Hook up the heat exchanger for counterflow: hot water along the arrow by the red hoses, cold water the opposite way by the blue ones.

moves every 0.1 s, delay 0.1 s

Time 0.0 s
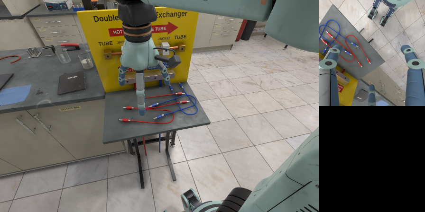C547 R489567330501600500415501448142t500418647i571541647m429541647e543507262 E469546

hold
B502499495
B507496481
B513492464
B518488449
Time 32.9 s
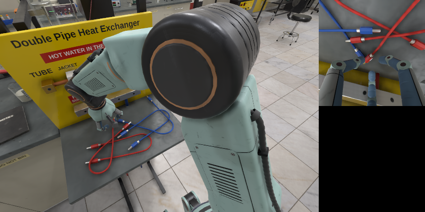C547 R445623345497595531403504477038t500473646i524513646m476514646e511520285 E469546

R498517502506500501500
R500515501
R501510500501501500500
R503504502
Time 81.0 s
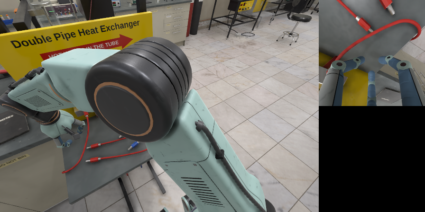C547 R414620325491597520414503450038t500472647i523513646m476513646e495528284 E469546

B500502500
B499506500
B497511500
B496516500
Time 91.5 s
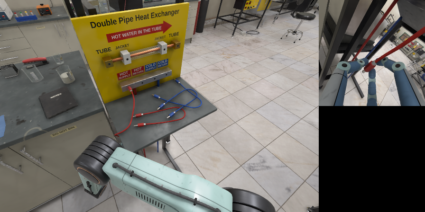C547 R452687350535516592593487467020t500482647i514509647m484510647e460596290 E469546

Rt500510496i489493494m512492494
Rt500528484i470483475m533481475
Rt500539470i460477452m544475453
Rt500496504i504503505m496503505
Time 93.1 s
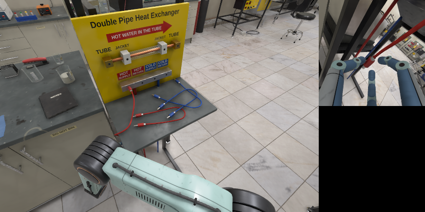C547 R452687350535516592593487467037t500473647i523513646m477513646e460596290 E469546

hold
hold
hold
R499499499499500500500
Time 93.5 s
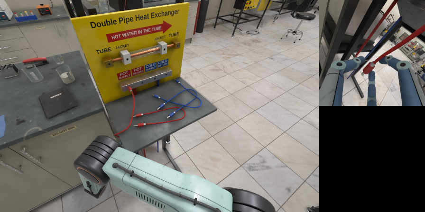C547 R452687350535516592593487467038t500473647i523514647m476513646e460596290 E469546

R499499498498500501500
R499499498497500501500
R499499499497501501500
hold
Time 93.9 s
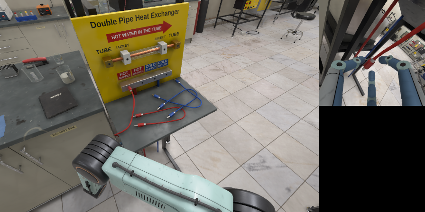C547 R451687350535520592593487467038t500473647i523514647m476513646e460593289 E469546

hold
hold
hold
hold
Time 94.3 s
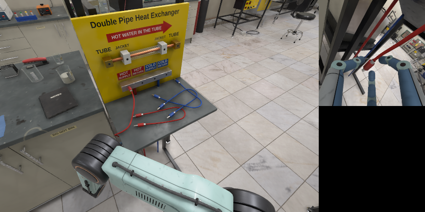C547 R451687350535520591593487467038t500473647i523514647m476513646e460593289 E469546

hold
hold
hold
hold
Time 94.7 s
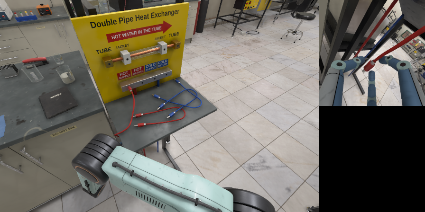C547 R451687350535520591593487467038t500473647i523514647m476513646e460593289 E469546

hold
hold
hold
hold
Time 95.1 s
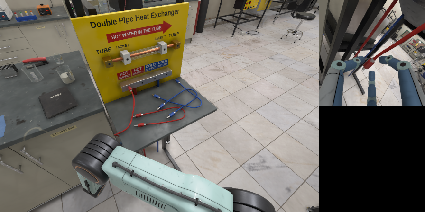C547 R451687350535520591593487467038t500473647i523514647m476513646e460593289 E469546

hold
hold
hold
hold
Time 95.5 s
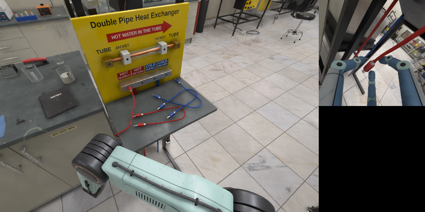C547 R451687350535520591593487467038t500473647i523514647m476513646e460593289 E469546

hold
hold
hold
hold
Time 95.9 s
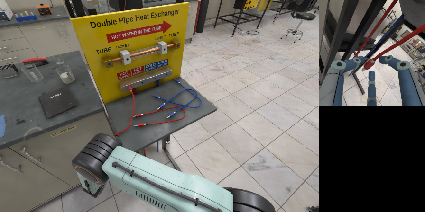C547 R451687350535520591593487467038t500473647i523514647m476513646e460593289 E469546

hold
hold
hold
Rt500506500i496497500m504498500
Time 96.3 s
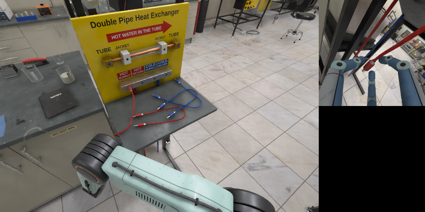C547 R451687350535520591593487467038t500473647i523514647m476513646e460593289 E469546

R501500500
Rt500506500i496497500
Rt500506500i496498500m504498500
Rt500505500i496498500m504498500
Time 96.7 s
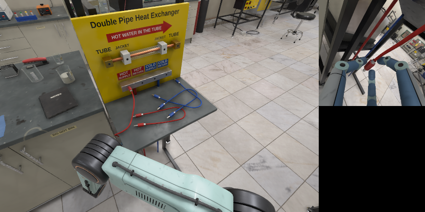C547 R451687350535520591593487467027t500480647i519511647m480511646e460593289 E469546

R500501500t500505500i496498500
Rt500501500i496497500m501499500
Ri495497500m499500500
Rt500511495i489493494m512493494
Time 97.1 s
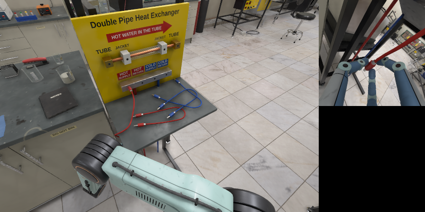C547 R451687350535520591593487467022t500482647i515509647m482511647e460593289 E469546

Rt500529483i470482476m533481476
Rt500535475i464479465m538477466
Ri469479469m529478473
Rt500526480i471485472m527483474
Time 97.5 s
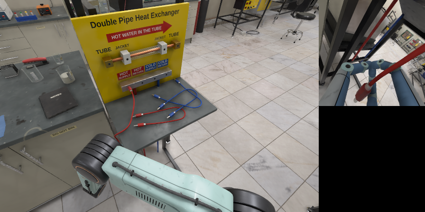C547 R451687350535520591593487467000t500493642i505501640m496503639e460593289 E469546

Rt500529476i468483466m530482468
Rt500496505i505504507m493503508
Rt500491505
Ri504504505m495502506
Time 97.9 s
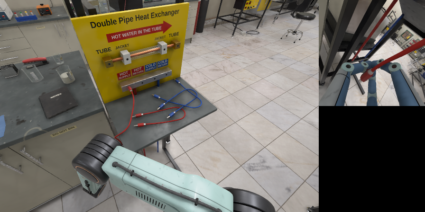C547 R451687350535520591593487467002t500490646i508503645m492505645e460593289 E469546

Ri499500502m501499502
Rt500498500i497499501m504498500
Rt500494500i509506501m492505500
Rt500488500i516509500m484509500
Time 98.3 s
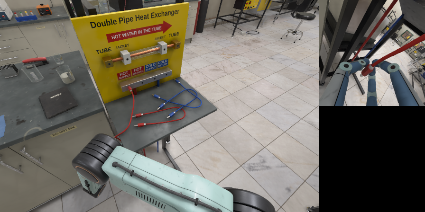C547 R451687350535520591593487467008t500484647i509505647m491505647e460593289 E469546

hold
hold
Rm496502500
hold
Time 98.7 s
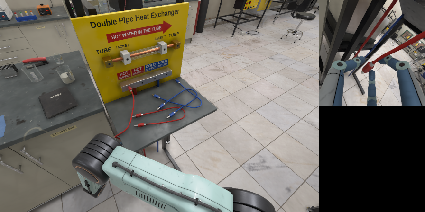C547 R451687350535520591593487467038t500473647i523513647m477514647e460593289 E469546

hold
hold
hold
hold
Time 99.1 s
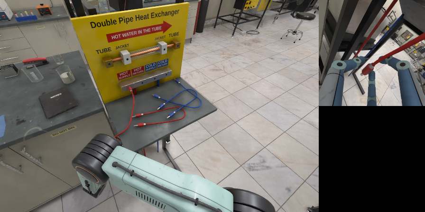C547 R451687350535520591593487467038t500473647i524513647m476514647e460593289 E469546

hold
R499500498
R499499497
hold
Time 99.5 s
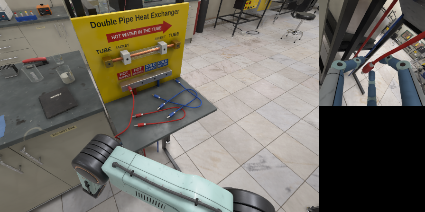C547 R451687349535520591593487467038t500473647i524513647m476514647e460593289 E469546

hold
hold
hold
hold
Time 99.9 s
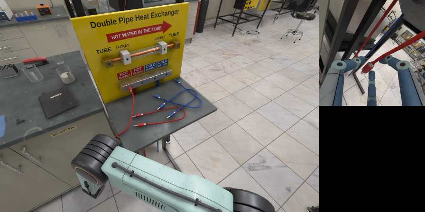C547 R451687349535520591593487467038t500473647i524513647m476514647e460593289 E469546

hold
R498502493
R496503487
R495502487
R496502490
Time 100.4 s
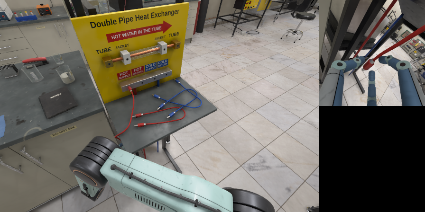C547 R450688346535520591593487467038t500473647i524513647m476514647e459594286 E469546

R498501494
hold
R500500500
hold
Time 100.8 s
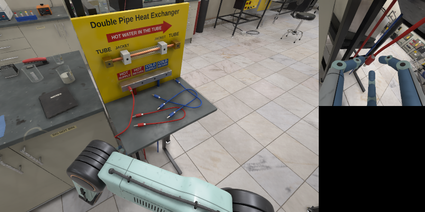C547 R449688343535520591593487467038t500473647i524513647m476514647e458594285 E469546

hold
R501500504
R502499507
R503499507
R503499506
R502499505
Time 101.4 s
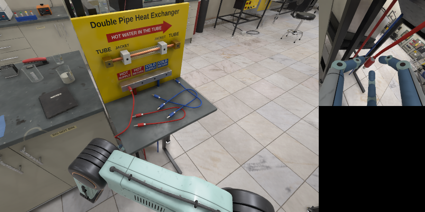C547 R450688346536520591593487466038t500473647i524513647m476514647e459594287 E469546

hold
hold
hold
Rt500506500i495498500m505497500
hold
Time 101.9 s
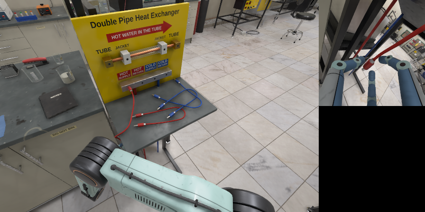C547 R451688347535520591593487467038t500473647i524513647m476514647e459594287 E469546

Rt500506500i495498500m505497500
Rt500506500i495497500m505497500
Rt500506500i495497500m505497500
Rt500506500i495497500m505497500
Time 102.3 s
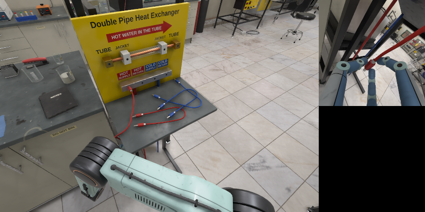C547 R451688347535520591593487467022t500482647i517510647m483510647e459594287 E469546

Rt500501499i497498499m501499499
Rt500508496i492495495m509494495
Rt500514492i485490490m516490490
Rt500519490i480487487m521487487
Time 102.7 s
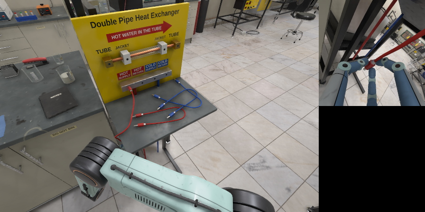C547 R451688347535520591593487467015t500483647i513509645m488509645e459594287 E469546

Rt500516492i486489491m513490492
Rt500513494i489492493m508492494
Ri489492494
hold
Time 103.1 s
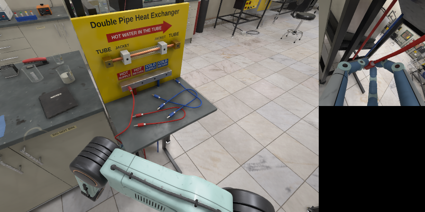C547 R451688347535520591593487467013t500483647i511509645m492509644e459594287 E469546

hold
hold
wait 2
R495495490500499499500t500515492i487490491m510490493
R490489480500498499500t500516492i486489490m511489492
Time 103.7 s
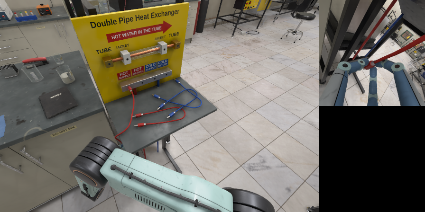C547 R450688346535520591593487467013t500483647i511509645m492509644e459593286 E469546

R488485474500498499500i486489491
R489484472500499499500
R490482474
R492482477500501500500
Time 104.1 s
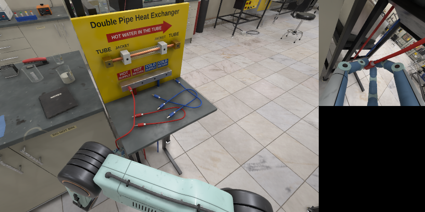C547 R445681335533520592594486469012t500483647i511509645m492509643e457587278 E469546

R495482485500504502500
R499481492500507505500
R500480497499510507500
R499478499498512509500
